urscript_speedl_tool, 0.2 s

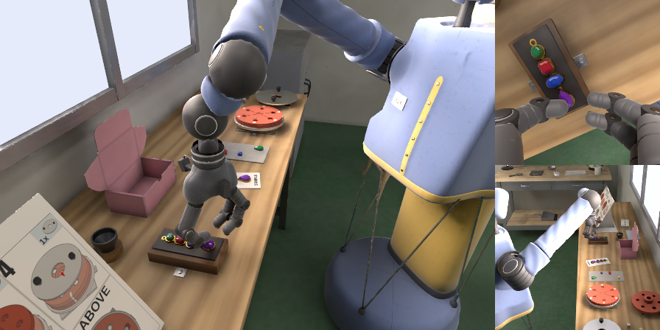R -69 484 516, 0 100 0, 71 -1 71, 25, tips 0 -24 159, 15 23 160, -15 23 160. Base. Camera 1361, 0 52 85, 100 0 0

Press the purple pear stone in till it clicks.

speedl(in_tool([0.008, 0.015, 0.031, 0.00, 0.00, 0.00]), a=5)
rq_move(214)
set_thumb([0.000, 0.000, 0.000])
set_index([0.000, 0.000, 0.000])
set_middle([0.000, 0.000, 0.000])
set_base([0.000, 0.000, 0.00])
